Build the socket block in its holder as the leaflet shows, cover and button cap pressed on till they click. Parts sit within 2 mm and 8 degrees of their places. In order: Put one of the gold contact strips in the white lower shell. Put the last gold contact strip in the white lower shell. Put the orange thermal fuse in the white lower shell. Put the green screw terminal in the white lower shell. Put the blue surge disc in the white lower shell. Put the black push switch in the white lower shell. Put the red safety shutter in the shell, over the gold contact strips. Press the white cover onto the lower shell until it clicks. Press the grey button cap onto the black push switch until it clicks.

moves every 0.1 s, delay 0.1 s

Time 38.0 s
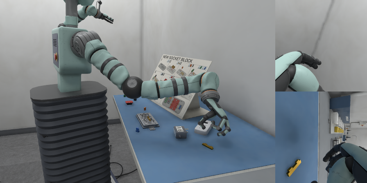C516 R562579397451579463560500420030t513510591i513569591m505537562e496547433 L445467643589542515519493402081t513510603i518411604m503411605e350483637

hold
hold
R499498500
hold
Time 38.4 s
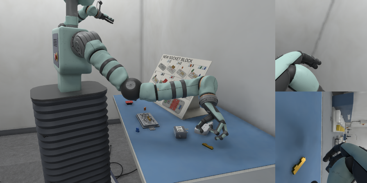C516 R561581396450579463559500420030t513510591i513569591m505537562e494549433 L446468644589542515519493402081t513510603i518411604m503411605e350483637

hold
hold
R498498501
hold
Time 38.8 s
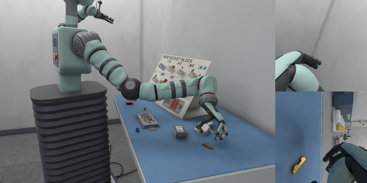C516 R560581396450579463559500420030t513510591i513569591m505537562e494549433 L445468644589542515519493402081t513510603i518411604m503411605e350483637

hold
hold
R500505500
R502513501
R502517502
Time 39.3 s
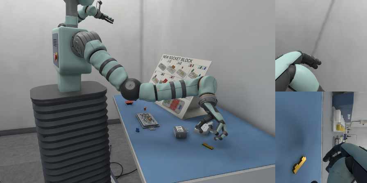C516 R560583397450579463559500420030t513510591i513569591m505537562e494549433 L445468644589542515519493402081t513510603i518411604m503411605e350483637

R501518502
R500515501
R500510500
R499504499
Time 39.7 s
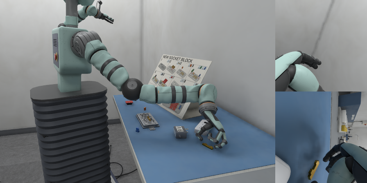C516 R561591397450579463559500419030t513510591i513569591m505537562e495550435 L445468644589542515519493402081t513510603i518411604m503411605e350483637

hold
hold
hold
Rt501505500i501495500
hold
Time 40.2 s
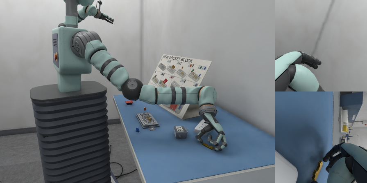C516 R561592397450579463559500420030t513510591i513569591m505537562e495550435 L445468644589542515519493402081t513510603i518411604m503411605e350483637

Ri501495500
R499499500t500504500i500495500
Ri500495500
Rt500499500i500499500
Rt500501499i500497499m500500499
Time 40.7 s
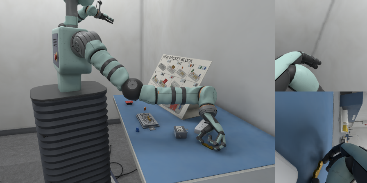C516 R561592397450579463559500420022t513515591i513563592m505537562e495550435 L445468644589542515519493402081t513510603i518411604m503411605e350483637

R499499500m500500497
Rt501504499i501496499
Rt501504499i501496499m500500497
R499498500i501495499m500500497
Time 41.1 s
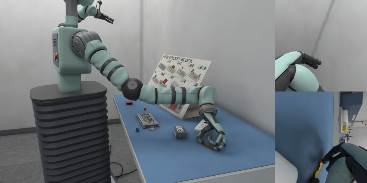C516 R561592397450579463559500420022t513515590i514562591m505537560e495550435 L445468644589542515519493402081t513510603i518411604m503411605e350483637

Rt501505499i501494499
Rt501506499i501494498m500500497
Ri501493498
R499498500t501507498i501492497m500500497
R499496500t501508498i501491497
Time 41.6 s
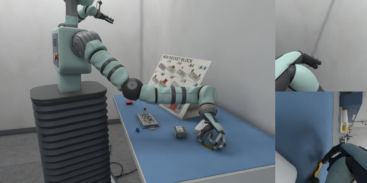C516 R561592397451579463559500420021t513515591i514562591m505537556e495550435 L445468644589542515519493402081t513510603i518411604m503411605e350483637

R499493499t500506498i501494498
R499489499t500503499i501496499m500501499
R499486500e500496495
R499484500m500501500
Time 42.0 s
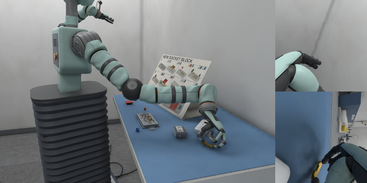C516 R561589397451579463559500420021t514515591i514562591m505537554e495550435 L445468644589542515519493402081t513510603i518411604m503411605e350483637

R499486500m500500501
hold
R499497500
hold
